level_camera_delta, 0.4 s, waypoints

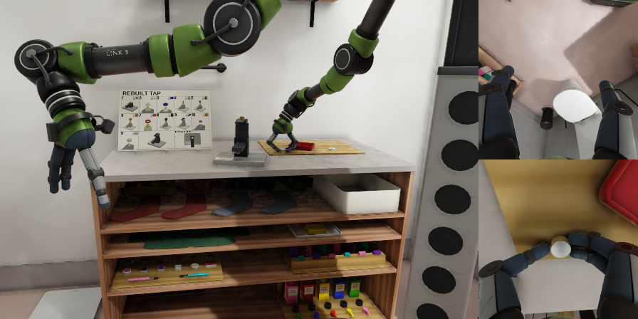R 195 336 1477, 3 100 1, 99 -3 16, 25, tips 0 -20 128, 12 22 130, -12 22 130. L -292 215 595, 0 100 0, 81 0 -58, 126, tips 0 75 145, 12 -74 147, -12 -74 147. Base. Camera 344, 0 24 97, 100 -1 0

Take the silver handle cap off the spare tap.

R500494500500500500511t500491502i500502500m500502500 L500500500 B500500500
